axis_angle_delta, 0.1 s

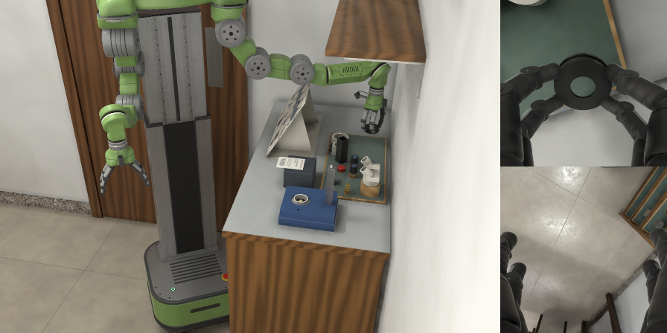R 372 -267 124, 0 0 -100, 0 100 0, 126, tips 18 -74 147, 18 74 147, -18 74 147, -18 -74 147. L 216 761 90, 0 1 -100, -59 81 1, 42, tips 19 28 146, 18 -30 146, -18 -28 146, -18 27 146. Base. Camera 1933 -293 1155, -80 24 -54, 30 95 -1

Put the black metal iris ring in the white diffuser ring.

right position: 0.0 0.0 0.0; rotation: 0.97 0.24 0.01 0.1
left position: 1.2 -1.8 5.1; rotation: -0.45 0.11 0.88 1.2; gripper: 2.7; thumb: -0.1 -1.5 -0.5; index: 0.0 2.3 -0.7; middle: 0.0 2.4 -0.7; ring: 0.0 -2.2 -0.8
base: 0.0 0.0 0.0
